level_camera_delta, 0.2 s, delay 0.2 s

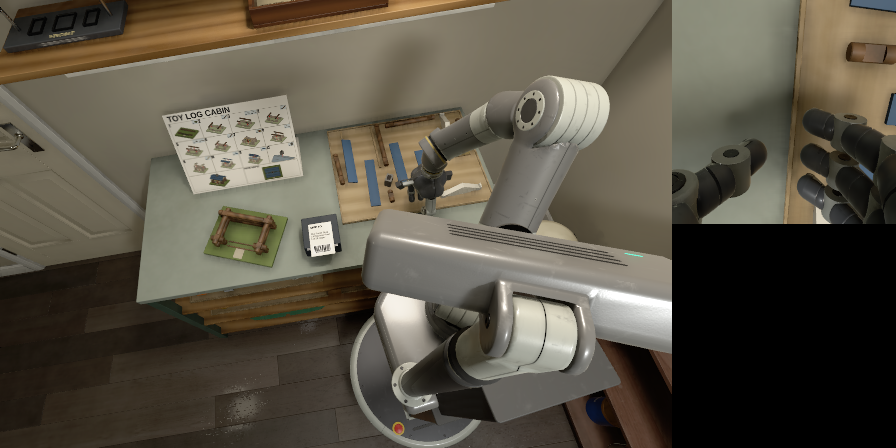R 210 1048 595, 0 100 -1, -15 1 99, 26, tips 0 -26 176, 30 23 178, 0 24 178, -30 23 177. Base. Camera 1137, -7 89 45, 100 7 0

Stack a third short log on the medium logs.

R500509501500500500499t500500500i500500500m500499500r500500500 B500500500
